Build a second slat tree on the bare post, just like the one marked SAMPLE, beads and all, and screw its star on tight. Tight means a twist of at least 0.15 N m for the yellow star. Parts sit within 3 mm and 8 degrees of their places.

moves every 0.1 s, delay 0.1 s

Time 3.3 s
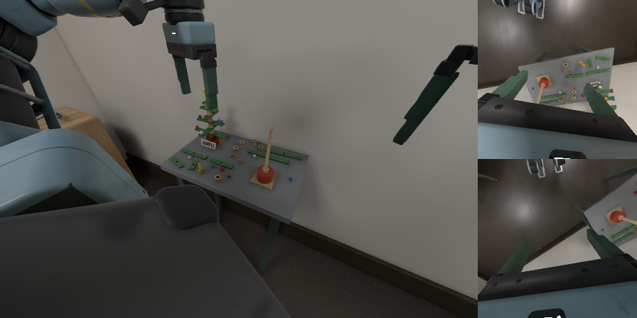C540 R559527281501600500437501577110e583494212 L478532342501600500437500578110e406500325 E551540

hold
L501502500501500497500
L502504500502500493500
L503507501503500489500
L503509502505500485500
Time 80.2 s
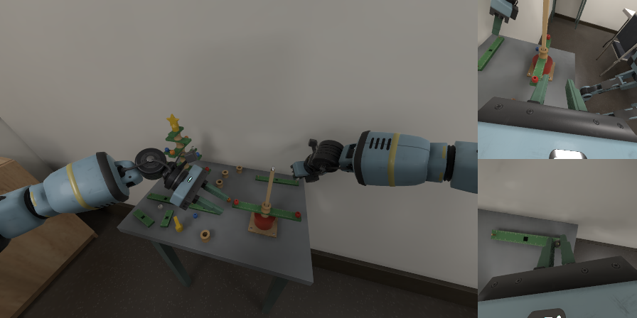C539 R559616370493587550599500514013e609539288 L490594320584550480477500403034e387564280 E500538

R500505499
R500505500
R500505500
R500505500
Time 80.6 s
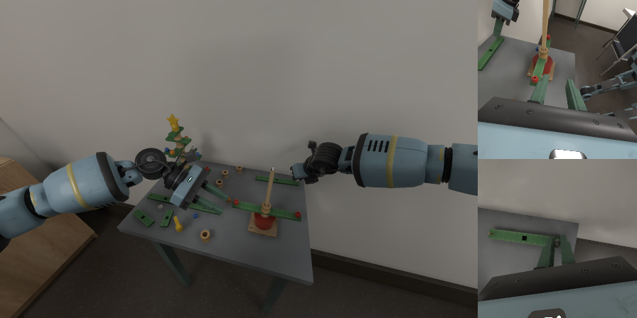C539 R559618370493587550599500514013e609540288 L490594320584550480477500403034e387564280 E500538

R500506500
R500506501
R500504500
hold
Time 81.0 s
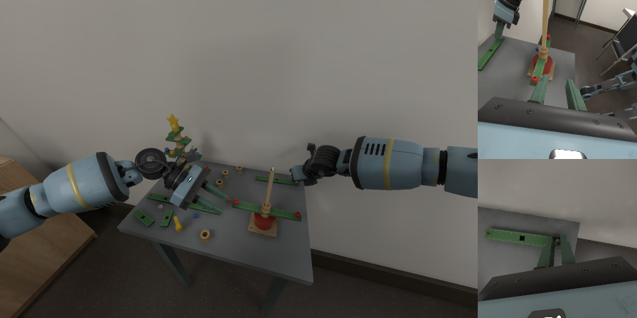C539 R559620370493587550599500514013e608541288 L490594320584550480477500403034e387564280 E500538

hold
hold
R500500500499500500513
hold
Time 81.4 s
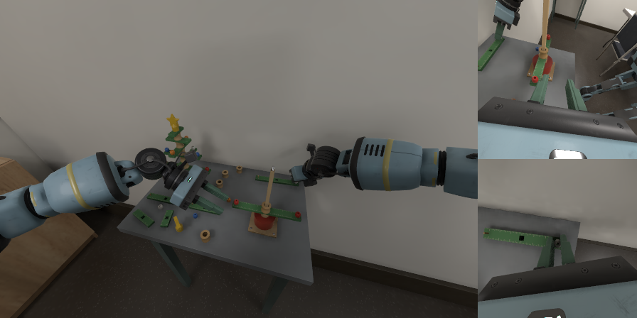C539 R559620370493587550599500514013e608541288 L490594320584550480477500403034e387564280 E500538

hold
hold
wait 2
R501492497 L494502503501496502500
R501483493 L486503506501491504500
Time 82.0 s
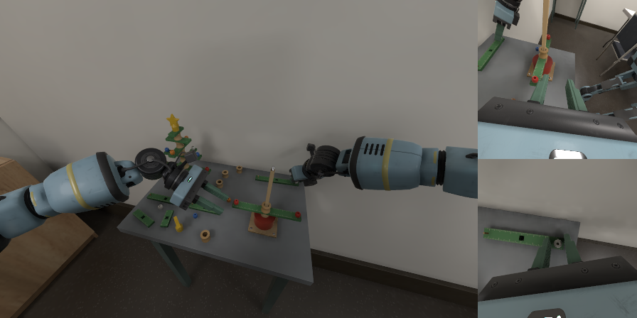C539 R559620370493587549599500514026e608541289 L490594320584550480477500403034e387564280 E500538

R501474491 L478505508501487505500
R501470491e510483491 L472507511501485507497
R501474494e507485493 L469508512500484508500
R501482496500500500500e504489495 L470507512499483508500e491491491
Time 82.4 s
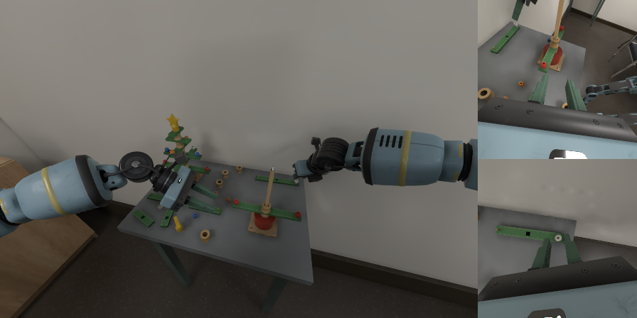C539 R560610366493587549599500514026e612535285 L481596324582557496495500400031e379560274 E500538

R500491499 L471507511499483507500e484487484
R500498500 L471508510499483507500
L471506511499483508500
L472507510498483508500
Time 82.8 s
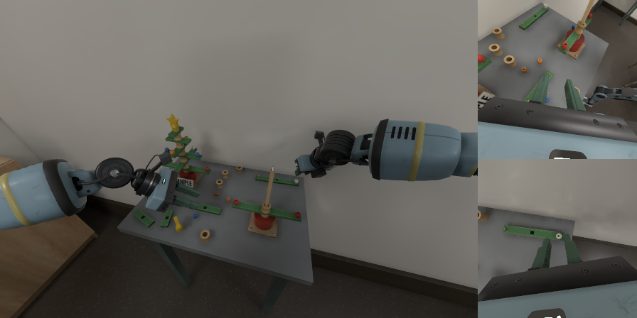C539 R560605365493587549599500514026e613533284 L468600329574566515521500402031e372555268 E500538

L471507510497483508500
L471506509497483507500
L471506509497483507500
L470507509496483507500
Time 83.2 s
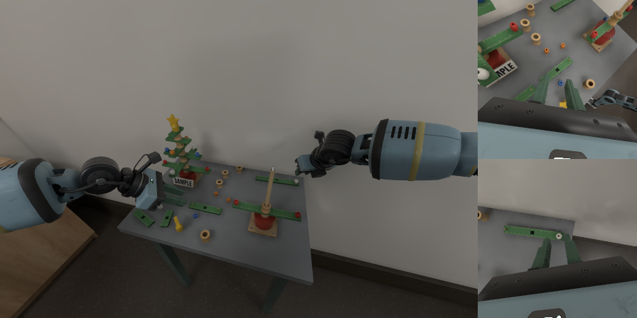C539 R560605365493587549599500514026e613533284 L455603333560574530546500411031e368551263 E500538

L469507510495483507500
L468509510495483506500e497494496
L468511509495484506500e497495496
L470512508495485505500e498498497
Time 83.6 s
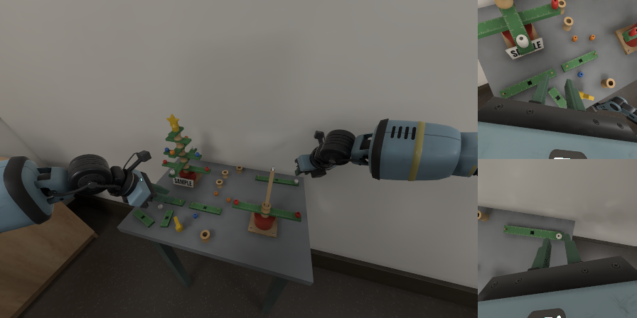C539 R560605365493587549599500514026e613533284 L441606337543582538567499426031e367548260 E500538

L478515506496488504500
L488515503497492503500
L495509501
L498503500
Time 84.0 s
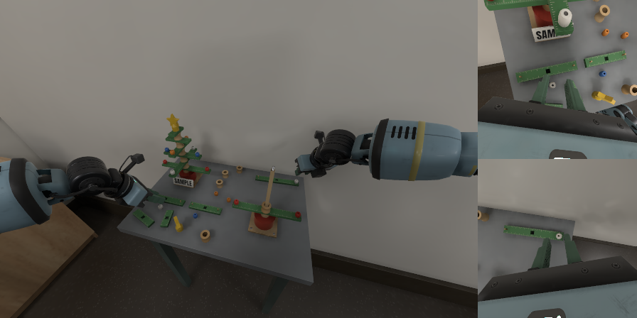C539 R560605365493587549599500514026e613533284 L432612339531587539580499439031e367549260 E500538

hold
hold
L500509500
L500518500
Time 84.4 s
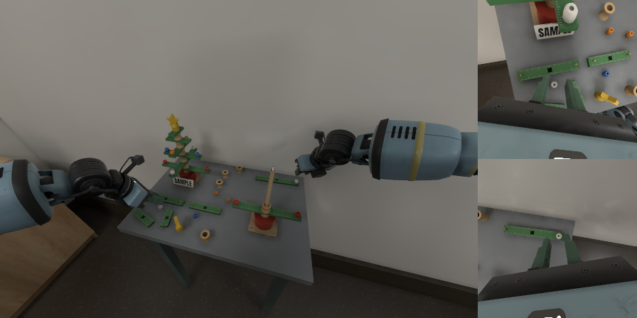C539 R560605365493587549599500514026e613533284 L431613340530587539580500440031e367549260 E500538

L500520500
L500517500
L500513499
L499508499
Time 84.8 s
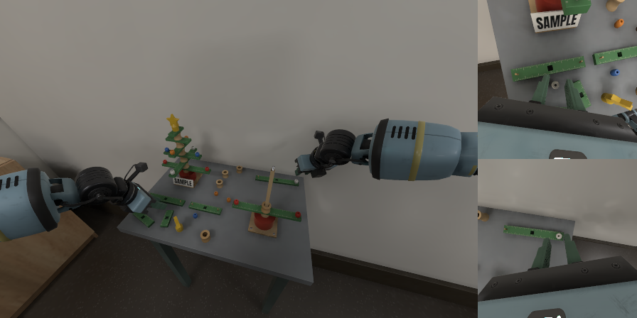C539 R560605365493587549599500514026e613533284 L431621340530587539580500440031e367552261 E500538

L499504500
hold
hold
L500499500500500500469
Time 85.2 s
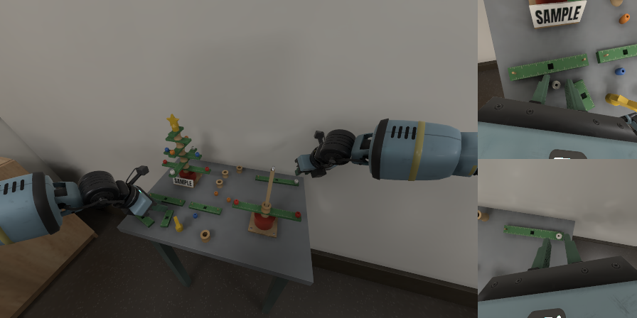C539 R560605365493587549599500514026e613533284 L431623339530587539580500440031e368553261 E500538

hold
hold
hold
hold
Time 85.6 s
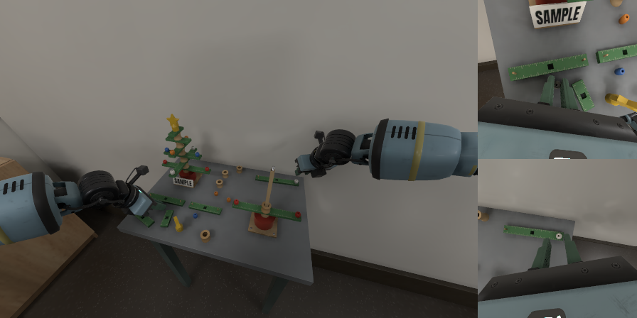C539 R560605365493587549599500514026e613533284 L431623339530587539580500440014e367553261 E500538

hold
L507490501
L515480503
L529477505e511491517
L542479507e518490526
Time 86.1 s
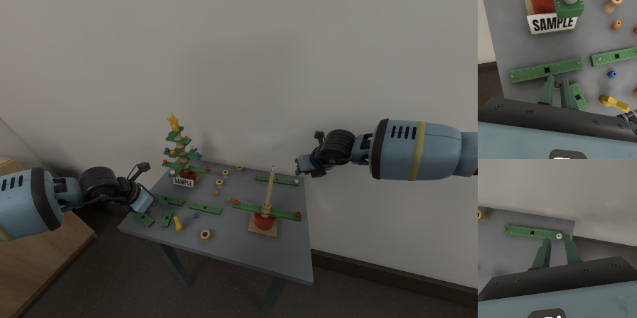C539 R560605365493587549599500514026e613533284 L434619340530587540580500440014e368552262 E500538

L549483509e524492531
L551488510
R500499500 L552491511
L552494512
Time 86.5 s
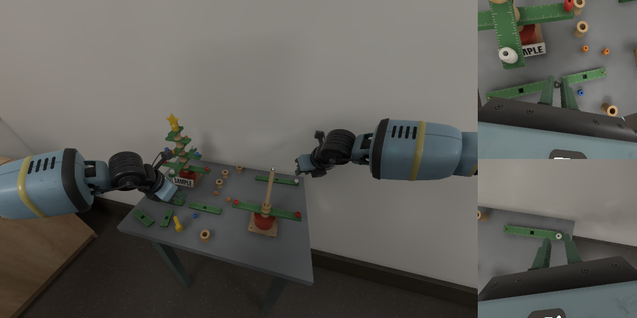C539 R560605365493587549599500514026e613532284 L454611344530587539580500440014e379548275 E500538

L551498515e541500531
L550502518e543501528
L548506522e545505525
L546509526e549507523
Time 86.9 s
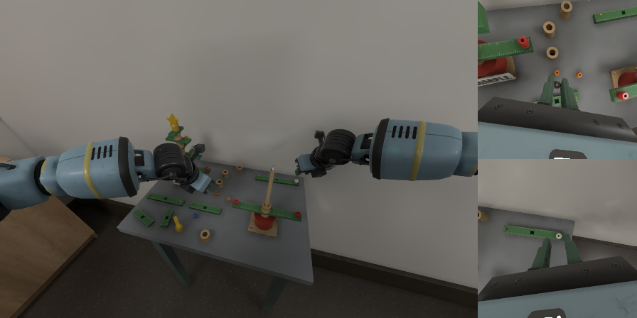C539 R560605365493587549599500514026e613533284 L477610351530587539580500440014e396549289 E500538

L545508528
L545503529
L545500529
L545499528
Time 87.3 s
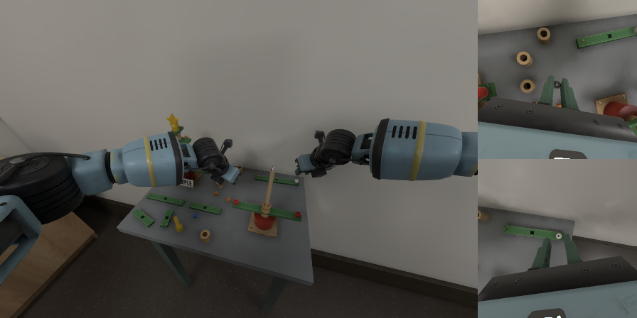C539 R560605365493587549599500514026e613532284 L498613363530587539580499440014e419552298 E500538

L543500525
L539502523
L529507518
L519511512
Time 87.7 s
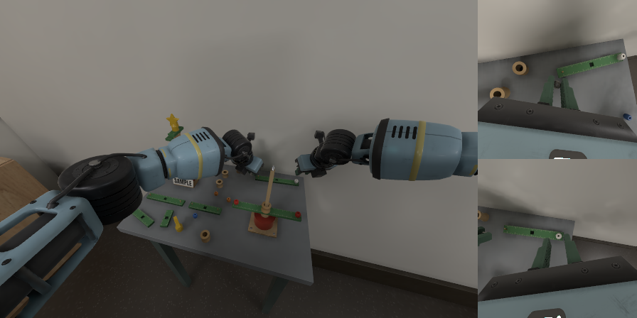C539 R560605365493587549599500514026e613532284 L517613374530587538580499440014e445555299 E500538

L509509507
hold
hold
hold
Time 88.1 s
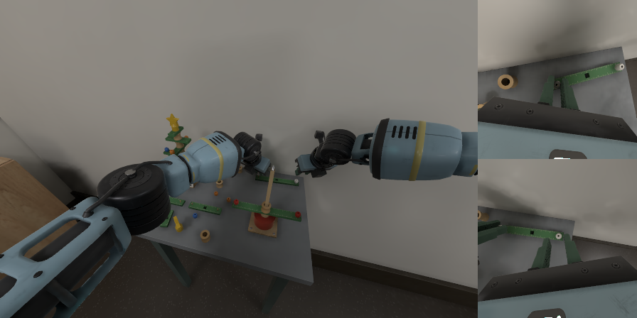C539 R560605365493587549599500514026e613533284 L522616377530587539580499440014e456558297 E500538

hold
L500502501
L499504501
L500505500
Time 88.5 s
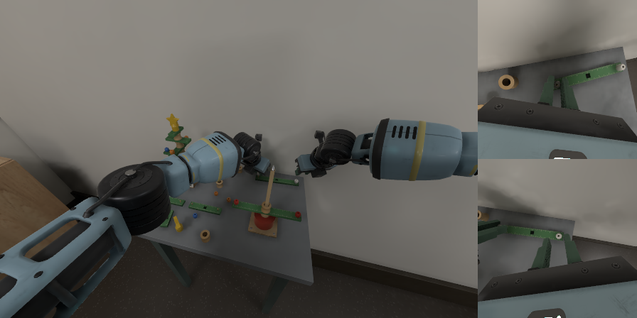C539 R560605365493587549599500514026e613532284 L522617377530587539580499440014e456558297 E500538

L500505500499500500500
L500505500
L500505500
L500507500
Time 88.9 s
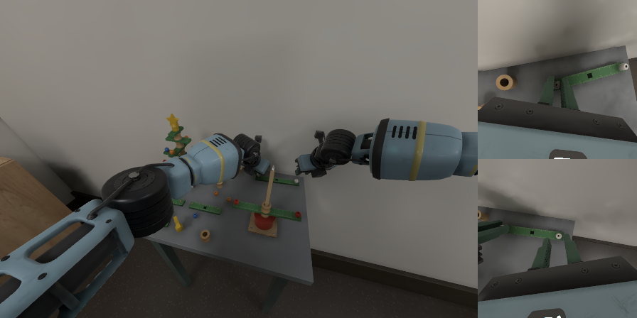C539 R560605365493587549599500514026e613533284 L522619378530587538580499440014e457559297 E500538

L500510500500500500500
hold
hold
hold
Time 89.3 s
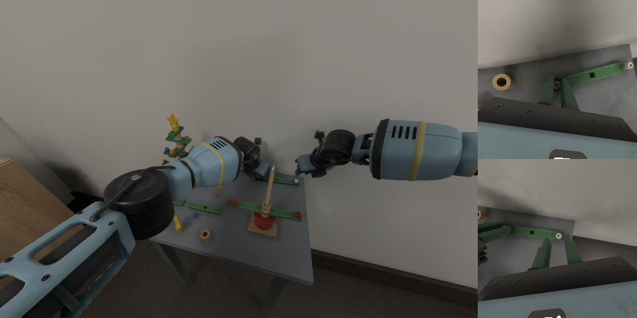C539 R560605365493587549599500514026e613533284 L522621377531587538580498440014e458560297 E500538

hold
L500501500500500500512
hold
hold
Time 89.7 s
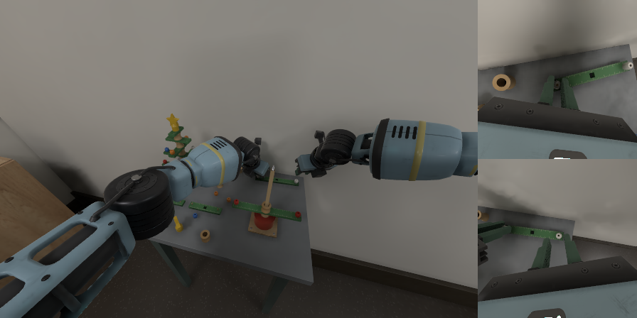C539 R560605365493587549599500514026e613532284 L522621377530587539580499440026e458561297 E500538

hold
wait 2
L496491497
L491481495
L480475495
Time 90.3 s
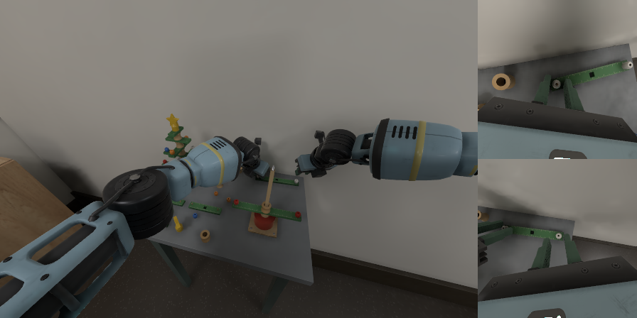C539 R560605365493587549599500514026e613532284 L521620377531587538580499440026e455560297 E500538

L473473494
L467471496
L464472498
L465474498
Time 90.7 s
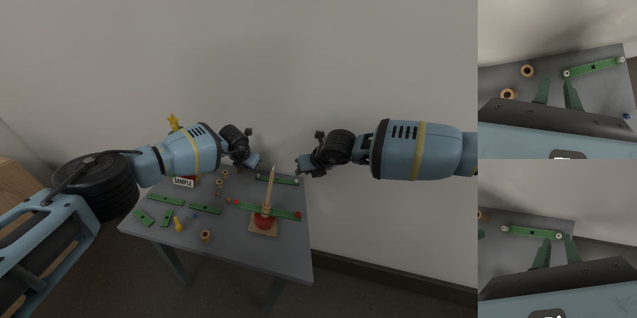C539 R560605365493587549599500514026e613533284 L510608375530587539580499440026e438552300 E500538

L468476498
L474481498
L482487499
L491493500
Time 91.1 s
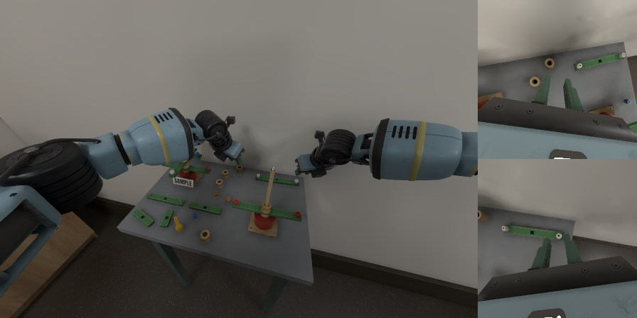C539 R560605365493587549599500514026e613533284 L496597374531587539580499440026e424547299 E500538

R500500500500499500506
R499501500500496500500
R497502501500492500509
R494503501500487500500
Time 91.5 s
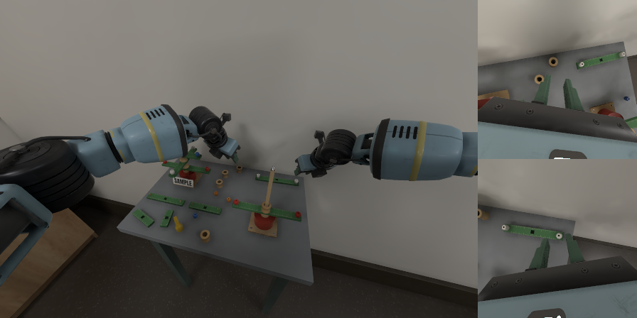C539 R560605365492587549599500517032e613533284 L494595374531587539580499440026e422546299 E500538

R493504501500484501507
R493504501500483501500
R493504501500482500507
R493504501500482500500
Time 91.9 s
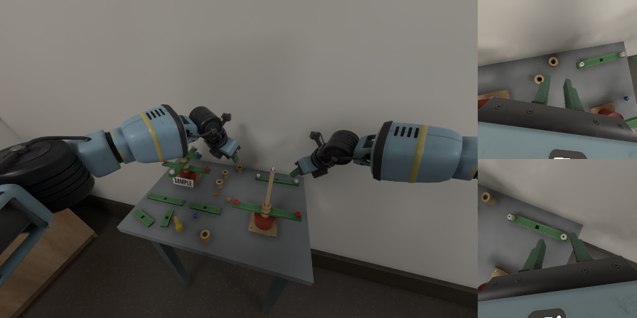C539 R557607366481587546592500539048e614536283 L494595374531587539580499440026e422546299 E500538

R493504501500482500507
R493503501500482500500
R494503500501482500506
R494504500501482500500
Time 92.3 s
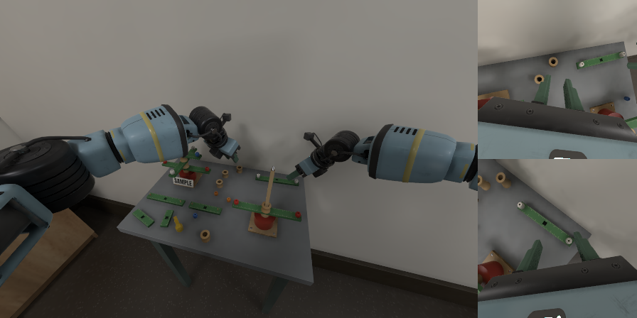C539 R554608366469587538578500563062e614540284 L494595374531587539580499440026e422546299 E500538

R494504500500482500500
R494504500500482500500
R494504500500482500500
R494504500500482500500e490507507
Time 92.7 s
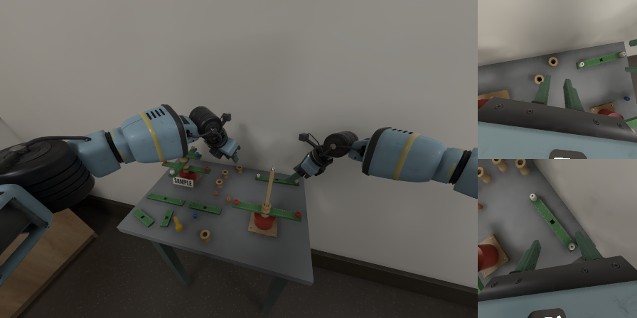C539 R551610366459587529558500582068e613545286 L494595374531587539580499440026e422546299 E500538

R494504500500482500500
R493504500500482500500
R494504500500483500500
R496503500500487500500
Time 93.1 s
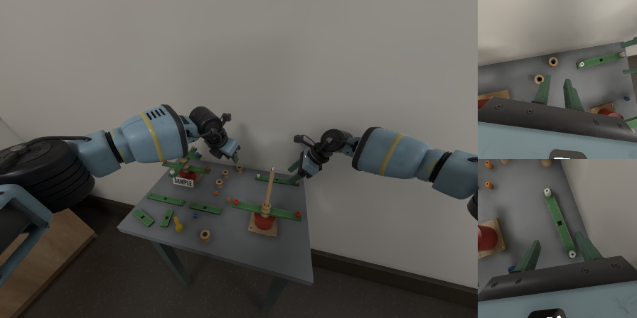C539 R548612366453587516533501594068e608549289 L494595374531587539580499440026e422546299 E500538

R498502500500491500500
R499500500500495500500
hold
hold
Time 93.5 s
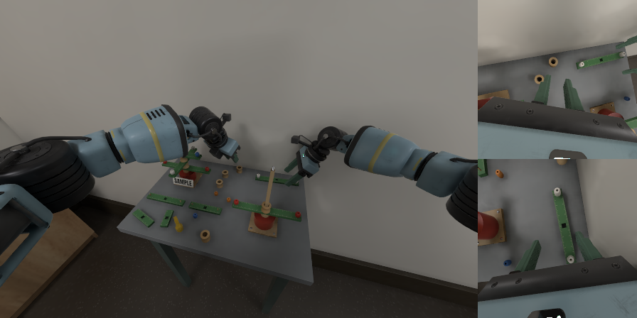C539 R547612366451586508518501598068e604551291 L494595374531587539580499440026e422546299 E500538

R500510500
R500519500
R500521500
R500517501
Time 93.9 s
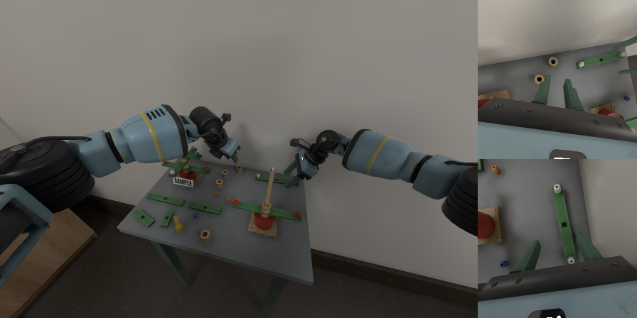C539 R547616366451587508518501598068e603554291 L494595374531587539580499440026e422546299 E500538

R500513500
R500507500
R500503500
hold
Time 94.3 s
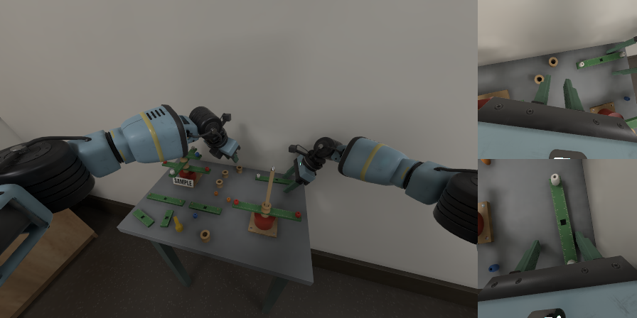C539 R547622366451587509518501598068e602557291 L494595374531587539580499440026e422546299 E500538

R500500500500500500460
R500500500500500500460
R500500500500500500460
R500500500500500500460
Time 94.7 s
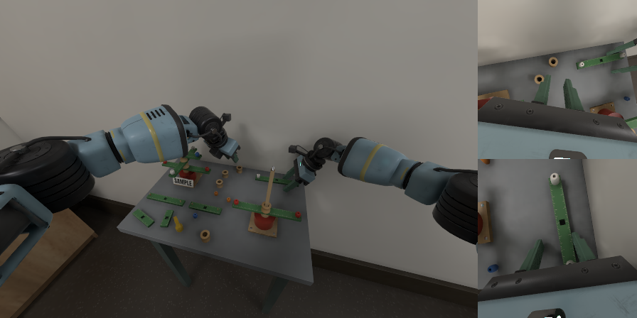C539 R547622366451586509518501598049e602557291 L494595374531587539580499440026e422546299 E500538

R500500500500500500466
hold
hold
hold
R500489499500504500500
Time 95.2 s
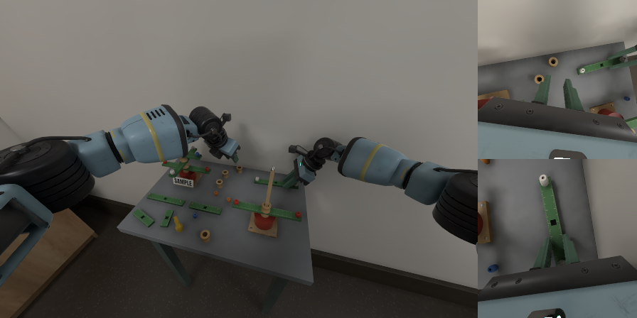C539 R547622366451587509518501598022e602557291 L494595374531587539580499440026e422546299 E500538

R500476497500509500500
R500466492501513500500
R499463486500516500500
R499464481500518500500e523468485
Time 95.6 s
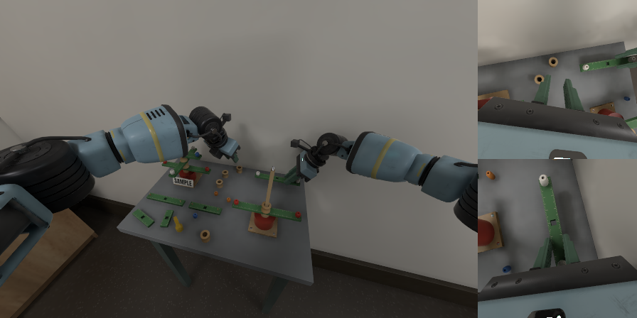C539 R547613364452587515530500595022e608551288 L494596374531587539580499440026e422546299 E500538

R499468478500518500500e521468483
R498471475499518500500e518472483
R497473475499518500500e514474484 Le500499500
R497475476499518500500e510476486
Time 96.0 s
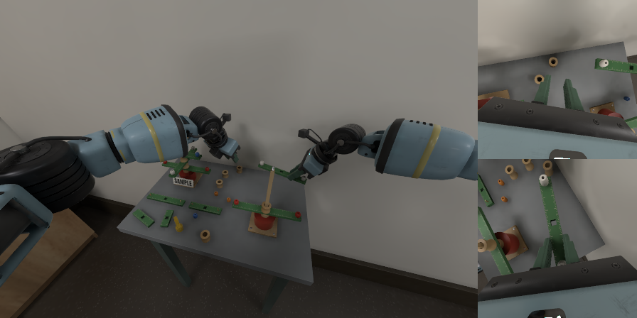C539 R546599355459587528555499583022e618537281 L494595374531587539580499440026e422546299 E500538

R497474477500518500500
R496475478500518500500
R495474479499518500500
R494474480499518500500
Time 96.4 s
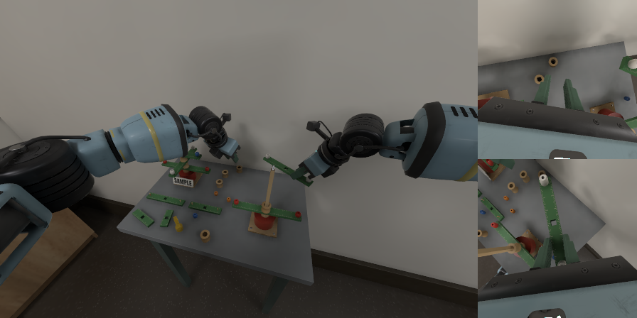C539 R545587344468587539576499565022e622527275 L494595374531587539580499440026e422546299 E500538

R493474481500518500500
R491474481500518500500e491476498
R489474481499519500500e487474500
R487474482499519500500e486484505
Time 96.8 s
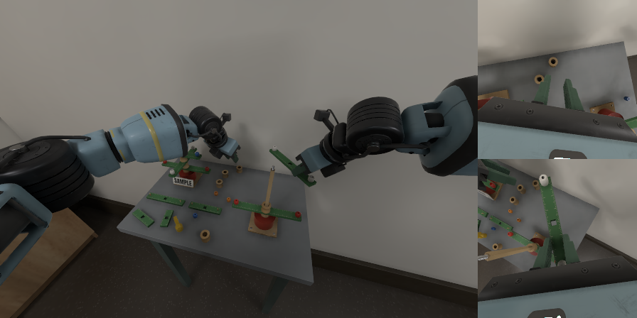C539 R542576335480587546591499541022e620518273 L494595374531587539580499440026e422546299 E500538

R485475482499518500500e483488508
R482475483500518500500e478488512
R478476483500518500500e473485513
R475478482500518500500e467482513
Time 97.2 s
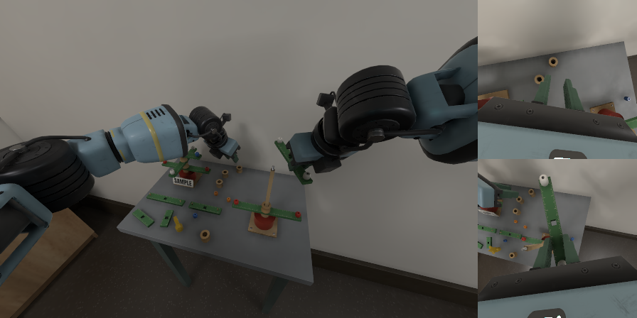C539 R536564327494587549599499514022e612511276 L494595374531587539580499440026e422546299 E500538

R474480482500518500500e464487515
R474486483500516500500e463489514
R476494485499514500500
R483503490500510500500
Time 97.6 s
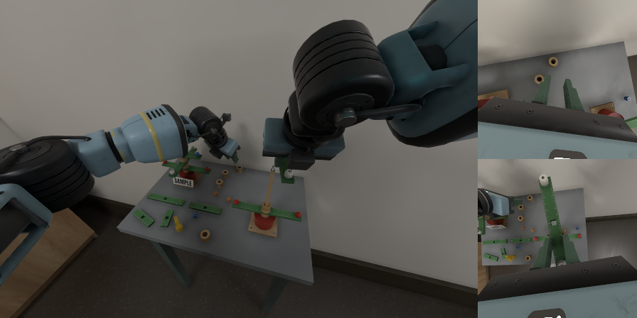C539 R524556319507587549599499487022e597505282 L494595374531587539580499440026e422546299 E500538

R491511495500506500500
R497509498500503500500
R499503500
hold
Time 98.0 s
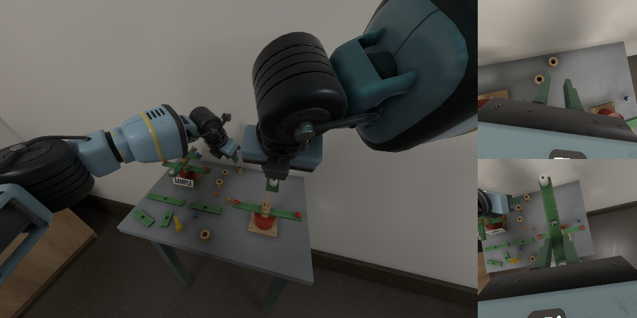C539 R519559316513587548597499476022e589503284 L494595374531587539580499440026e422546299 E500538

hold
R500505499
R500510499
R500512500
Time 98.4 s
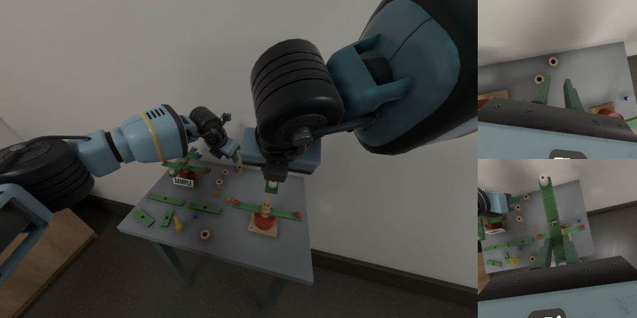C539 R519560316513587548597499476022e589503285 L494595374531587539580499440026e422546299 E500538

R500511500
R500509500499500500500
R500506500
hold
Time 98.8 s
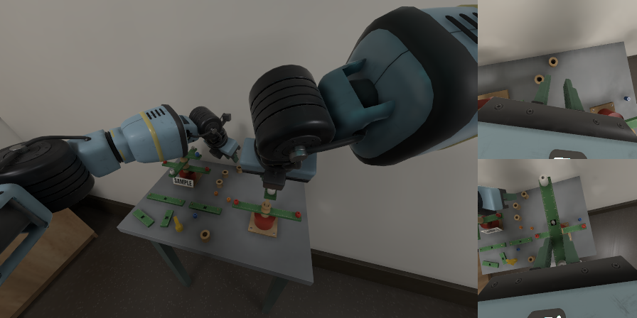C539 R519565316513587547597499476022e589506286 L494595374531587539580499440026e422546299 E500538

hold
hold
R500507500
R500516500
R500524500e496507505
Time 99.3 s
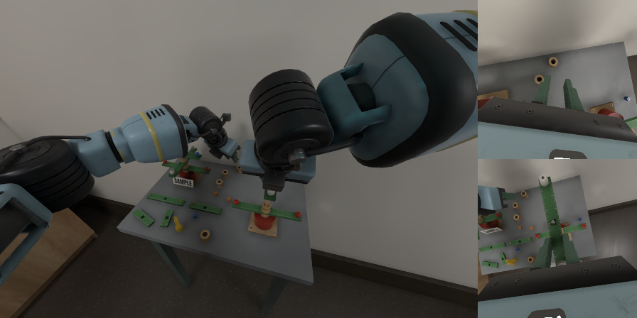C539 R519566316513587548597499476022e589506287 L494595374531587539580499440026e422546299 E500538

R500529500
R500531500
R500532500
R500532500
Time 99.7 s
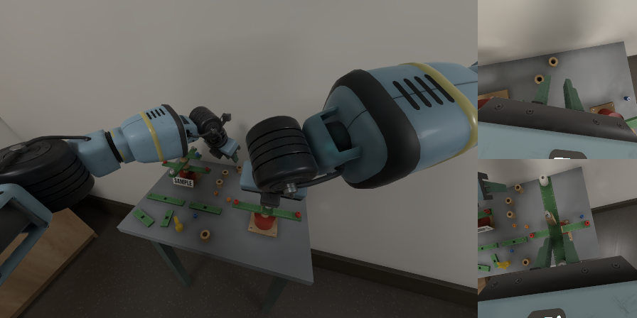C539 R519578316513587548597499476022e587511290 L494595374531587539580499440026e422546299 E500538

R500532500
R500532500e495516508
R500529500e492512506
R500520499e495509504
